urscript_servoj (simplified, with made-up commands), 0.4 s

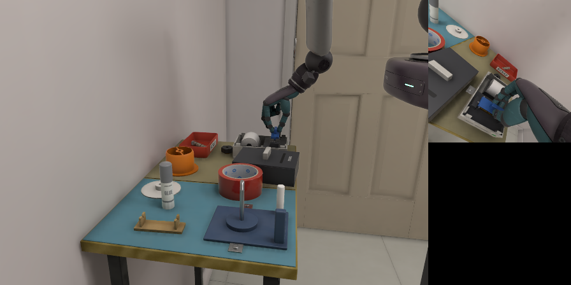R joints 26 54 -24 122 -52 -47 28, 390 -237 89, 2 0 -100, 99 -15 2, 6, tips 14 33 125, 25 54 126, 6 54 126, -10 42 58, -21 41 53. Torso joints 897. Camera 484 795 387, 9 -94 -32, -100 -9 -2
servoj([0.4483, 0.9440, -0.4186, 2.1332, -0.8991, -0.8126, 0.4872])
rq_move(239)
set_thumb([0.014, 0.033, 0.125])
set_index([0.025, 0.054, 0.126])
set_middle([0.006, 0.054, 0.126])
set_ring([-0.010, 0.042, 0.058])
set_little([-0.021, 0.041, 0.053])
set_torso([0.897])

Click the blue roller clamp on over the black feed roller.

servoj([0.4410, 0.8661, -0.4282, 2.1635, -0.9524, -0.7781, 0.5267])
rq_move(144)
set_thumb([0.015, 0.016, 0.124])
set_index([0.024, 0.074, 0.125])
set_middle([0.006, 0.075, 0.126])
set_ring([-0.010, 0.040, 0.062])
set_little([-0.020, 0.039, 0.056])
